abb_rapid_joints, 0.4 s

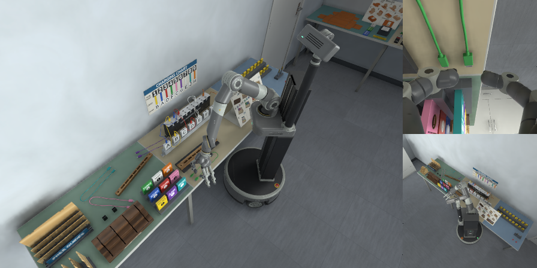R joints -20 47 20 108 120 -6 138, 541 407 45, 25 35 -90, -73 68 7, 29, tips 0 -27 158, 30 124 157, 0 25 160, -30 125 157. Torso joints 797. Base. Camera 493 1219 1442, 2 -65 -76, -100 -3 0
MoveAbsJ [-20.3,47.3,20.2,108.0,119.6,-6.2,137.7], vmax, fine, tool0;
g_MoveTo 28.9;
Set_thumb [0.0,-27.0,157.5];
Set_index [30.3,124.4,156.9];
Set_middle [0.0,25.1,160.2];
Set_ring [-30.3,124.5,157.2];
Set_torso [797.2];
Set_base [0.0,0.0,0.0];

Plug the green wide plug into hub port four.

MoveAbsJ [-22.0,47.5,18.0,107.9,118.8,-4.5,138.6], vmax, fine, tool0;
g_MoveTo 29.1;
Set_thumb [0.0,-27.1,157.6];
Set_index [30.3,123.8,157.5];
Set_middle [0.0,25.6,160.1];
Set_ring [-30.3,124.7,157.5];
Set_base [0.1,0.0,0.0];
